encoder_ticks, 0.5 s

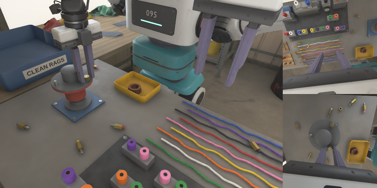R joints 139 5 -132 89 -35 68 148, 446 -35 985, 0 0 -100, -100 9 0, 26. L joints 142 60 -108 97 120 -114 40, 379 340 1118, 0 0 -100, 0 -100 0, 56. Torso joints 289. Base. Camera 740 432 1326, -62 -49 -62, -63 77 2
3629,2110,549,3058,1645,2825,3731,26,3663,2729,823,3155,3410,751,2504,56,289,0,0,2048

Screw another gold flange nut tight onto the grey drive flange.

3616,2122,570,3059,1620,2835,3647,23,3663,2728,823,3156,3410,752,2504,56,289,0,0,2048
